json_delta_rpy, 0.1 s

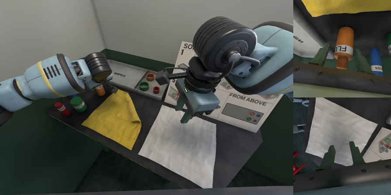R 396 -117 147, -1 6 -100, 99 15 0, 36. L 635 235 57, 44 39 -81, -66 75 0, 59. Base. Camera 216 -2 432, 66 -2 -75, -3 -100 0

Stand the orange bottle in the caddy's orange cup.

{"left": {"grip": 0.30}}
